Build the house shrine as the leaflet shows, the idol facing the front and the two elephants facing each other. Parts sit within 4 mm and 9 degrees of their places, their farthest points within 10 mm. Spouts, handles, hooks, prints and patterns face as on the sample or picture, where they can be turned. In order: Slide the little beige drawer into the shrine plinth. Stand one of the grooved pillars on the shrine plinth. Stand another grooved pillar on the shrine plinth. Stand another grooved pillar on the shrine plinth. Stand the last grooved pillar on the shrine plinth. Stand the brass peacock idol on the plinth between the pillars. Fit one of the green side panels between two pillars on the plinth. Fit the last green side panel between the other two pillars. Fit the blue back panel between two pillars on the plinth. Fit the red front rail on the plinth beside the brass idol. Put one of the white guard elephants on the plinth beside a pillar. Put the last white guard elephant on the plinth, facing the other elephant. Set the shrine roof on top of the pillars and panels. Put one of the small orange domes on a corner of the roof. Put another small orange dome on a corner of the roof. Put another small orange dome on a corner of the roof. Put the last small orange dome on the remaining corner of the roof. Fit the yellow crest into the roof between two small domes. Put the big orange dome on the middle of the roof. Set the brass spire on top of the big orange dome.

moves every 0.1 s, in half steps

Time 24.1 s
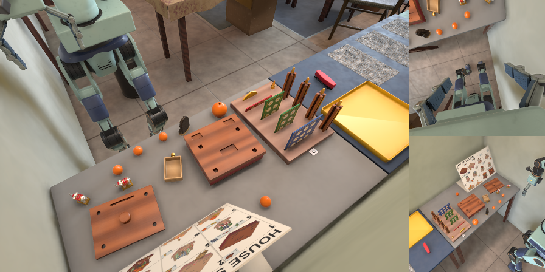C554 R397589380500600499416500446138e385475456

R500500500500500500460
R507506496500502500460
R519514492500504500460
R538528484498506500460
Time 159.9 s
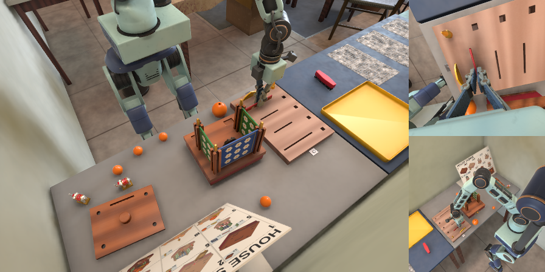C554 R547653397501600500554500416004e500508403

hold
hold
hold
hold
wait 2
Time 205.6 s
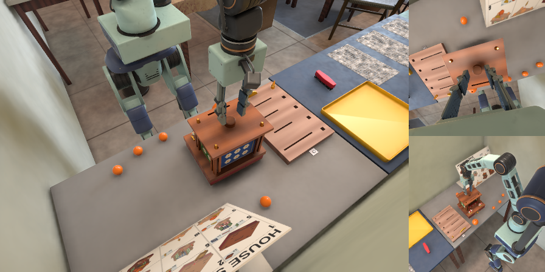C554 R515606342501600499412500452045e470489402

R539510441
R548520427500496500500
R553526418500494500500
R554528415
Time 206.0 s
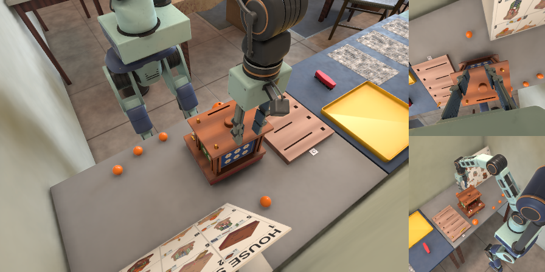C554 R524610327500600500414500450045e478500391

R554532417500496500500
R553540420498494498500
R545552432498496498500
R536564446498498498500
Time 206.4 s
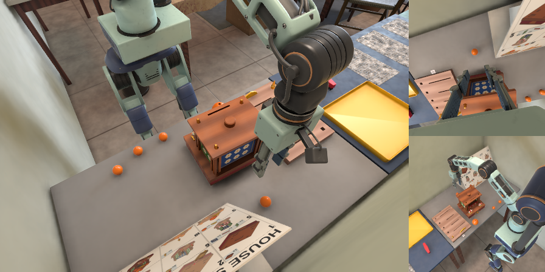C554 R535618310500600500415500447045e486520378

R525576462498498498500
R514580477
R506578489
R501574496
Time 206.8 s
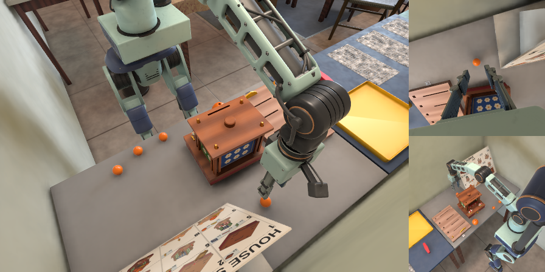C554 R538635304500600500416500446045e490535372

R500562498
R500546500
R500530500
R502518500
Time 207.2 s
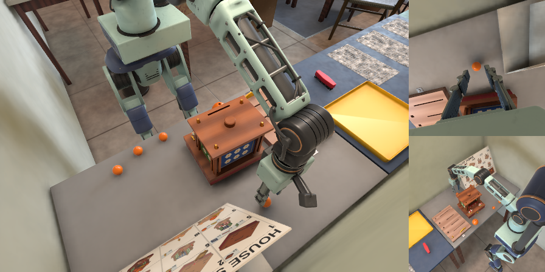C554 R538645304500600500416500446045e491541371

R500508500
hold
hold
hold
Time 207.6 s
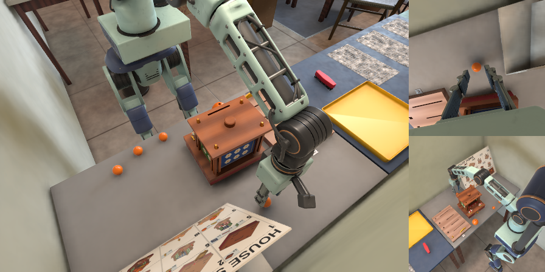C554 R538647304501600499416500446045e491541370

R502518500
R502534500
R502544500
R502540500
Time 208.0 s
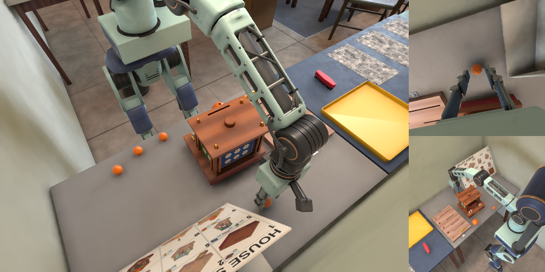C554 R538651304501600500416500446045e492546370

R500532500
R500520500
R500508500
hold
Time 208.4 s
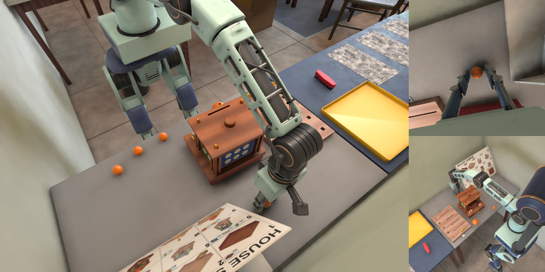C554 R539657304501600500416500446045e492549369

R500500500500500500460
R500500500500500500460
R500500500500500500460
R500500500500500500465
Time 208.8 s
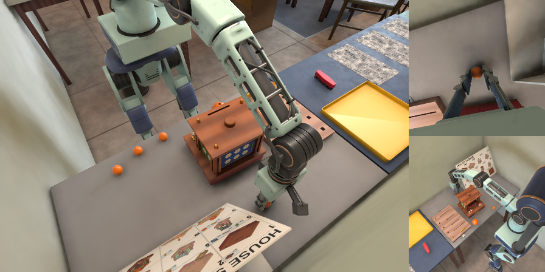C554 R539658304501600499416500446031e493549369

hold
hold
hold
hold
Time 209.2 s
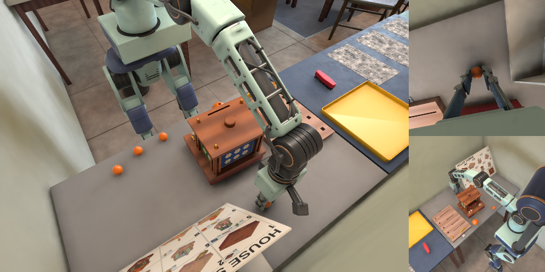C554 R539657304501600499416500446030e493549369

R500484500
R500462500
R500432500
R500414502
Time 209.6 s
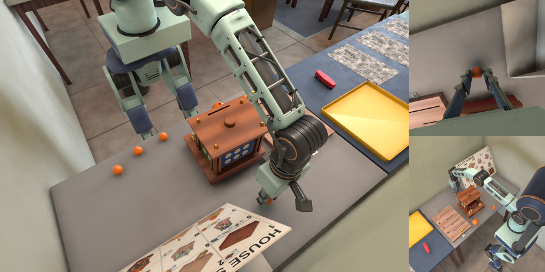C554 R539650304501600499416500446030e492543370

R498402511
R497396523
R494400542
R494410558
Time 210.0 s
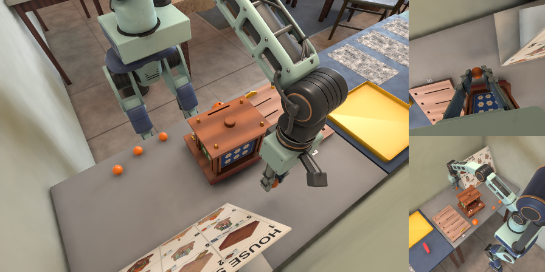C554 R538631307501600499416500446030e489526376

R491424575
R489434586
R488442592
R490444592
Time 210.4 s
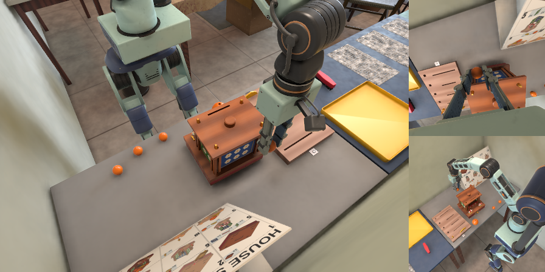C554 R536613327501600499416500446030e484506389

R490454580
R492466563
R494488540
R498506521
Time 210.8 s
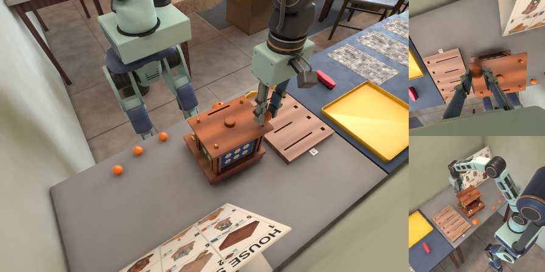C554 R535606341501600499416500446030e480496399

R500516508
R500516502
R500510500
hold
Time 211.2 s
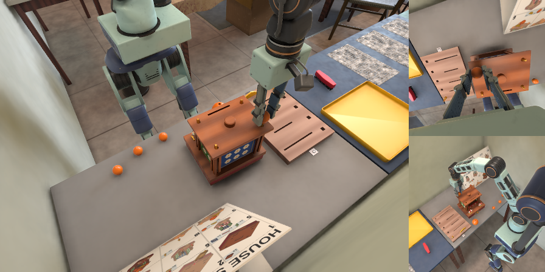C554 R535608342501600500416500446030e481497398

hold
R500500500
R500502500
R500506500
R502510500
R502510500
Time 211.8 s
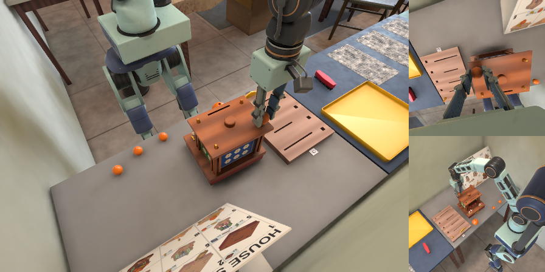C554 R535610342501600500416500446030e481497398

R502510500
R500512500
R500512500
R500512500
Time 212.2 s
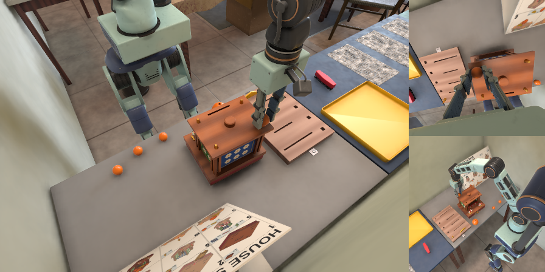C554 R535611342501600499416500446030e482498397

R498518500
R498522500
R498522500
R498520502
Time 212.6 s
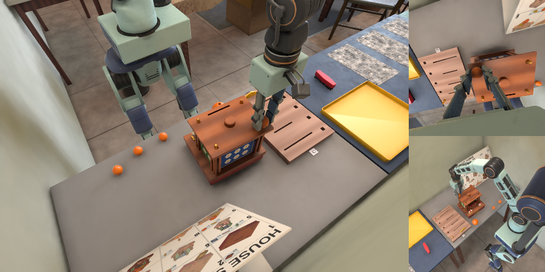C554 R535613342501600499416500446030e482498397

R498520502
R498522502
R502502500
R500502500
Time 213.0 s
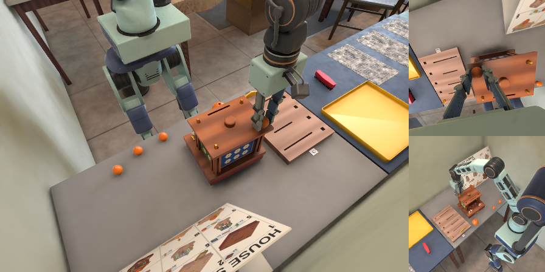C554 R535613342501600499416501446030e482498397

hold
hold
R500502500
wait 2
R498500500
R498498500500500500512
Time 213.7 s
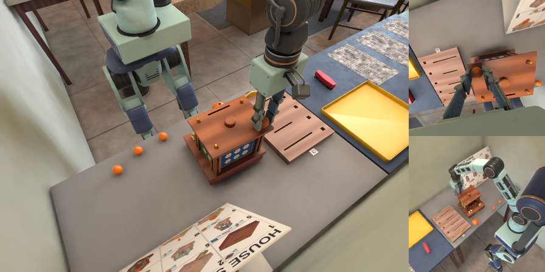C554 R535613342501600499416500446030e482498397

hold
hold
hold
hold
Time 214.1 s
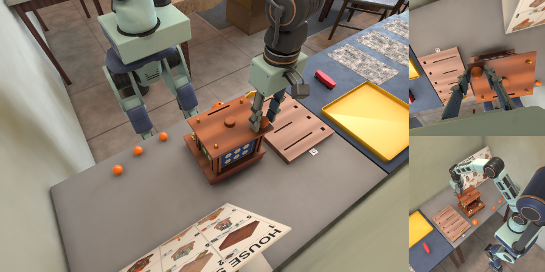C554 R535613342501600499416500446042e482498397

hold
R500484502500500502503
R500466502
R500456500
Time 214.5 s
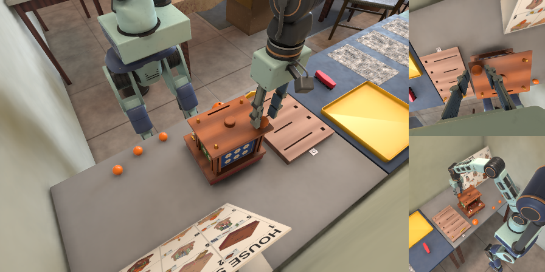C554 R535609342500600500416500446045e481497398

R500458500
R496458499
R488460500
R468466503500502500500
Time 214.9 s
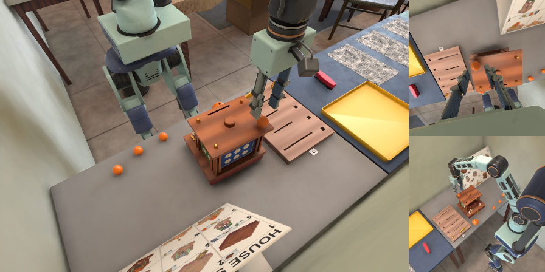C554 R533599342500600499416500446045e479494401

R445478503500504500500
R421496504500506500500
R405512505500508500500
R397522507500508500500
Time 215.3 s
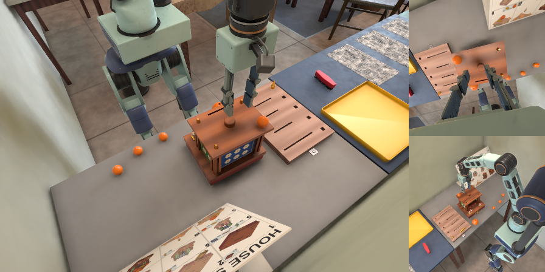C554 R515599343501600499413500451045e470488405

R397524507502508500500
R395524507502508502500
R395522505500508502500
R397522505500508502500
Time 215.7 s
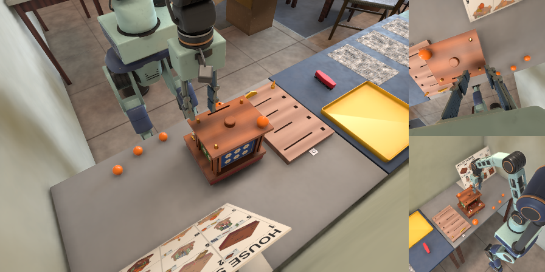C554 R492605345500600499410500456045e461483408

R395524505500508502500
R397522507500508502500
R393522508500508500500
R395522505500508500500
